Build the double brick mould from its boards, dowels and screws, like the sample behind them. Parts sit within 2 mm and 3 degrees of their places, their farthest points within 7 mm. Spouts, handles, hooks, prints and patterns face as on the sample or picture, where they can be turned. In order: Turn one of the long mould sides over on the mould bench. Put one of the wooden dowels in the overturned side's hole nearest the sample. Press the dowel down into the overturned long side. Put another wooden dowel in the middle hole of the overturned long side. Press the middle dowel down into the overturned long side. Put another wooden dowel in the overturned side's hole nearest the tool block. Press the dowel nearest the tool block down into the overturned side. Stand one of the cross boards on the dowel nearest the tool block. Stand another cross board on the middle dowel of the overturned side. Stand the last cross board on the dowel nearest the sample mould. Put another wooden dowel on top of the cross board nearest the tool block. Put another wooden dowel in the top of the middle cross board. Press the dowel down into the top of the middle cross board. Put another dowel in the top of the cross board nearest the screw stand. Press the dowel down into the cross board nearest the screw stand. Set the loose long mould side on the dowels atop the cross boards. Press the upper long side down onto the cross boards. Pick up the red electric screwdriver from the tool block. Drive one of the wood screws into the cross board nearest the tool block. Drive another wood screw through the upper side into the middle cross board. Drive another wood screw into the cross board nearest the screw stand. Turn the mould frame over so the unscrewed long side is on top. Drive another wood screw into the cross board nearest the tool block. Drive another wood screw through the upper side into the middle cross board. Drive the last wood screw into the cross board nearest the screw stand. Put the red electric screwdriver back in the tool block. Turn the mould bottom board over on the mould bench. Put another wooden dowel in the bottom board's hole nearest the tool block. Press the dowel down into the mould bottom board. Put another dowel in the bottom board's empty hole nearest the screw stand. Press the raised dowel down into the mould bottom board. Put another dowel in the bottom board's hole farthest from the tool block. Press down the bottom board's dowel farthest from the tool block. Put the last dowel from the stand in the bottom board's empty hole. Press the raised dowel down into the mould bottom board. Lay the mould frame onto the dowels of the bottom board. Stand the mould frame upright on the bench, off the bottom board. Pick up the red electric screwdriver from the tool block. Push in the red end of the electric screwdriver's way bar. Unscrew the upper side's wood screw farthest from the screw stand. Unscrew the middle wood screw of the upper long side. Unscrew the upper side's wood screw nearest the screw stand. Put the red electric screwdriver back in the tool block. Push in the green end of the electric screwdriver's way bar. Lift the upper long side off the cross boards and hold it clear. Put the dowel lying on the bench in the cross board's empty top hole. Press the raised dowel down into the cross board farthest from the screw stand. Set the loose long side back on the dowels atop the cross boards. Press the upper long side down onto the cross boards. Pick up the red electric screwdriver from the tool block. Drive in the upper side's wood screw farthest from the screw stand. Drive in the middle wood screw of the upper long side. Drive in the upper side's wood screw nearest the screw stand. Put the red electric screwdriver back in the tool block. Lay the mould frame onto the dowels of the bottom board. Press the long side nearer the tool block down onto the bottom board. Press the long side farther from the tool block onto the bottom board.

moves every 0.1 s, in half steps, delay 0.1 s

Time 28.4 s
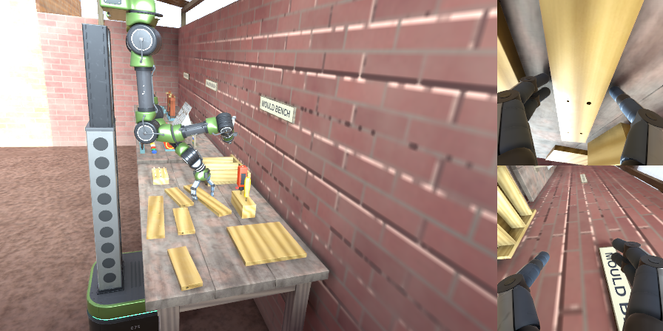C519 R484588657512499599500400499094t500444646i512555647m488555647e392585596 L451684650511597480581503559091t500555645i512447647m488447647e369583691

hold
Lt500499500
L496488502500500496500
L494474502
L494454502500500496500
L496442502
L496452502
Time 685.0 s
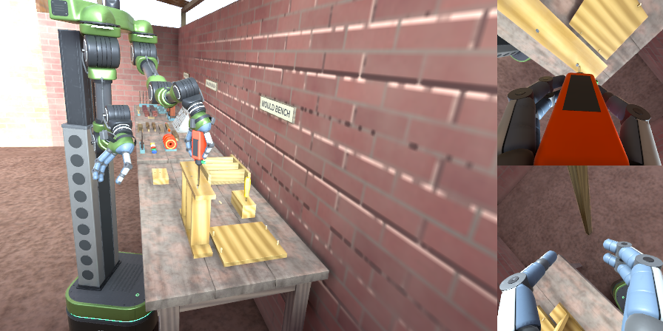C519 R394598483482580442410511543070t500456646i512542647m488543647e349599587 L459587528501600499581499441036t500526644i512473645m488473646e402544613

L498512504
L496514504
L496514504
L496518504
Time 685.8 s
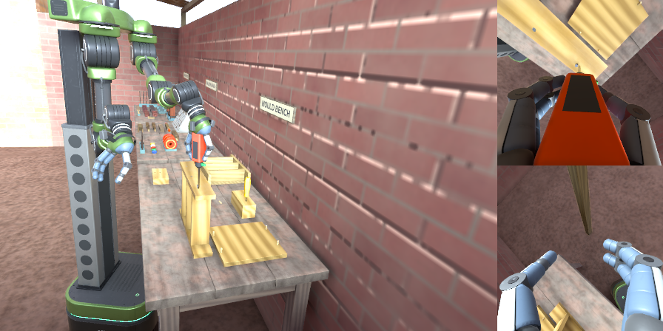C519 R394598484483580442410511543070t500456646i512542647m488543647e349599587 L459589527502600499581498441036t500526644i512473645m488473646e402543613

hold
hold
L496526506
hold
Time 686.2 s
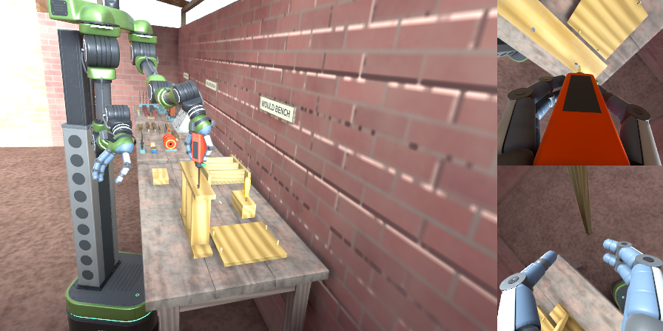C519 R394598484483580442410511543070t500456646i512542647m488543647e349599587 L459589527502600498581497441036t500526644i512473645m488473646e403544613

hold
hold
hold
hold
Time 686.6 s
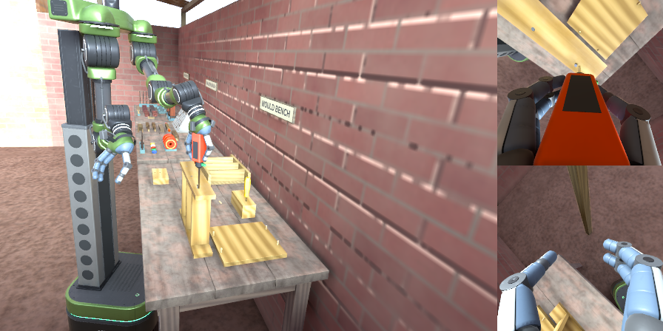C519 R394598484483580442410511543070t500456646i512542647m488543647e349599587 L459589527502600498581497441035t500526644i512473645m488473646e403543613

L496524508
hold
L496526508
hold
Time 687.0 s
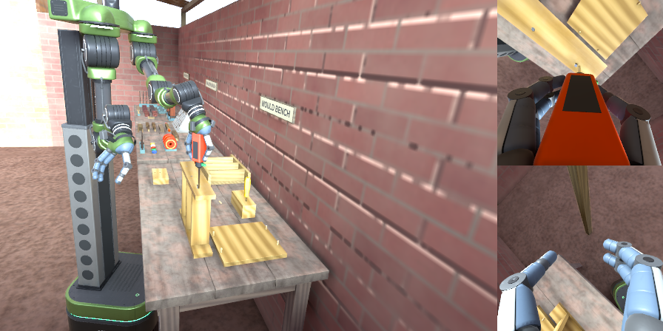C519 R394598484483580442410511543070t500456646i512542647m488543647e349599587 L459589527502600498581497441036t500526644i512473645m488473646e402544613

hold
hold
hold
L496524506
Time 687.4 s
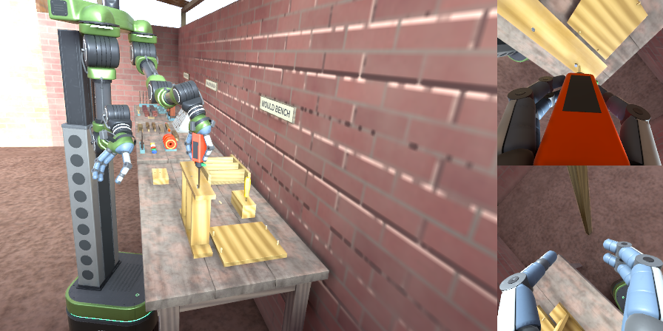C519 R394598484483580442410511543070t500456646i512542647m488543647e349599587 L459589527502600498581497441036t500526644i512473645m488473646e403544613

hold
L496526506
hold
hold
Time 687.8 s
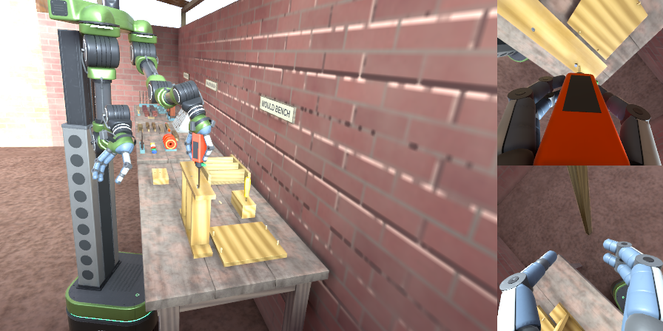C519 R394598484483580442410511543070t500456646i512542647m488543647e349599587 L459589527502600498581497441036t500526644i512473645m488473646e403544613

hold
hold
hold
hold
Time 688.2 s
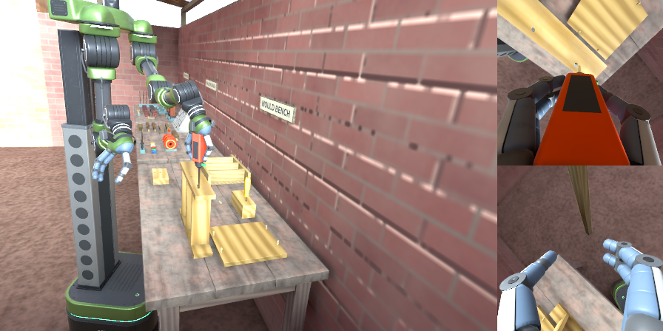C519 R394598484483580442410511543070t500456646i512542647m488543647e349599587 L459589527502600498581497441036t500526644i512473645m488473646e403544613

hold
hold
hold
hold
